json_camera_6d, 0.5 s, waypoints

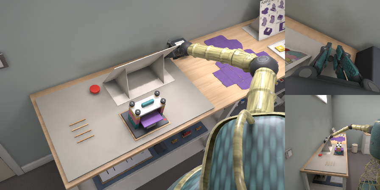R 143 -280 1593, -53 -1 85, 75 -48 47, 17. Base. Camera 1097, 10 -62 -78
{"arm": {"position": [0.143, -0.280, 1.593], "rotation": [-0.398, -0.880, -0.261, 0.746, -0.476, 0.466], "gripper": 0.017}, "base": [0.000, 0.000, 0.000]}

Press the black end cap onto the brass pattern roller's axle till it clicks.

{"arm": {"position": [0.148, -0.283, 1.584], "rotation": [-0.398, -0.886, -0.238, 0.754, -0.464, 0.466], "gripper": 0.008}, "base": [0.000, 0.000, 0.000]}
